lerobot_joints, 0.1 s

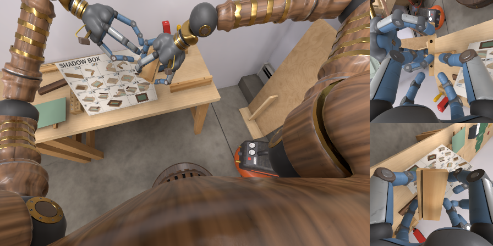R joints 54 98 -93 132 84 -38 59, 575 4 304, 24 66 -71, 84 22 50, 85, tips 0 -54 178, 54 4 178, 2 51 177, -59 -2 178. L joints 36 67 -57 97 107 -98 -4, 640 47 355, -27 -65 -71, -49 73 -48, 54, tips 0 37 179, 37 0 178, 0 -37 179, -37 0 179. Torso joints 324. Base. Camera 96 -16 746, 40 -11 -91, -26 -97 0
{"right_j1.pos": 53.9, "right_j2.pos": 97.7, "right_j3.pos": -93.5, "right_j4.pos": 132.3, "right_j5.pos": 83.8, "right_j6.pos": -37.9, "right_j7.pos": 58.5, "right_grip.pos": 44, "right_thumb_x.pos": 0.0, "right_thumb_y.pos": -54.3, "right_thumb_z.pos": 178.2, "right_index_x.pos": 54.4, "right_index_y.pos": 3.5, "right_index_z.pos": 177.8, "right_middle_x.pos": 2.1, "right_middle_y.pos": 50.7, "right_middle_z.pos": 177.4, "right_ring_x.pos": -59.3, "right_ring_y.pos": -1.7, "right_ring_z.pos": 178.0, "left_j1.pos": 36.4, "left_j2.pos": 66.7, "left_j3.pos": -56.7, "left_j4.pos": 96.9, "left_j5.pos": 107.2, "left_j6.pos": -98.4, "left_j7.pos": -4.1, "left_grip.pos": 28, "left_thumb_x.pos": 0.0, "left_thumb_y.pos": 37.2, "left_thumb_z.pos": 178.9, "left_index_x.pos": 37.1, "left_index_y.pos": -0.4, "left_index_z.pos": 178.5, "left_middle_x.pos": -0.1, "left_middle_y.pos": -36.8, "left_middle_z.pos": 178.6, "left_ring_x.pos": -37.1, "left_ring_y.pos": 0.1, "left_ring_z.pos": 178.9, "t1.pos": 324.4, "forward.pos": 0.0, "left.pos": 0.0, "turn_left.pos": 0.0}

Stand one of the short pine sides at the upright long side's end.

{"right_j1.pos": 53.9, "right_j2.pos": 97.7, "right_j3.pos": -93.4, "right_j4.pos": 132.4, "right_j5.pos": 83.8, "right_j6.pos": -37.9, "right_j7.pos": 58.5, "right_grip.pos": 36, "right_thumb_x.pos": 1.0, "right_thumb_y.pos": -41.2, "right_thumb_z.pos": 174.5, "right_index_x.pos": 38.2, "right_index_y.pos": -10.4, "right_index_z.pos": 172.8, "right_middle_x.pos": -7.8, "right_middle_y.pos": 41.5, "right_middle_z.pos": 174.4, "right_ring_x.pos": -49.1, "right_ring_y.pos": 8.2, "right_ring_z.pos": 175.9, "left_j1.pos": 34.8, "left_j2.pos": 65.4, "left_j3.pos": -58.1, "left_j4.pos": 96.9, "left_j5.pos": 106.0, "left_j6.pos": -98.1, "left_j7.pos": -4.0, "left_grip.pos": 28, "left_thumb_x.pos": 0.0, "left_thumb_y.pos": 37.5, "left_thumb_z.pos": 178.8, "left_index_x.pos": 37.5, "left_index_y.pos": -0.4, "left_index_z.pos": 178.6, "left_middle_x.pos": -0.1, "left_middle_y.pos": -37.2, "left_middle_z.pos": 178.8, "left_ring_x.pos": -37.2, "left_ring_y.pos": 0.1, "left_ring_z.pos": 178.7, "t1.pos": 324.4, "forward.pos": 0.0, "left.pos": 0.0, "turn_left.pos": 0.0}
